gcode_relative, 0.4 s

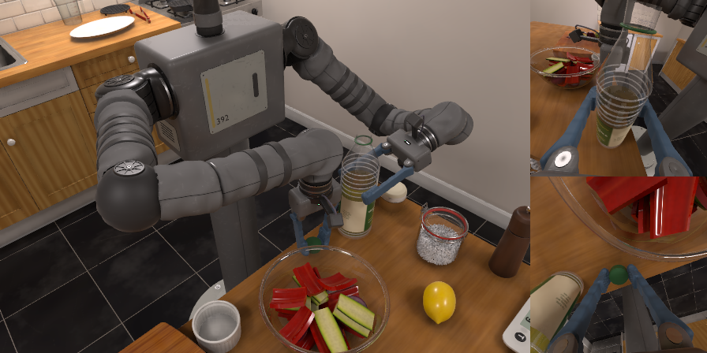R 419 -52 45, -1 -1 -100, -21 -98 1, 34. L 423 77 141, -25 -91 -34, -97 26 1, 75. Camera 845 -486 728, -62 46 -63, 63 77 -6

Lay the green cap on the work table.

T1 G91 G1 X0.1 Y0.0 Z-15.6 A0.3 B-0.3 C-0.5 S29.7
T2 G91 G1 X0.0 Y0.0 Z0.0 A0.0 B0.0 C0.0 S73.0
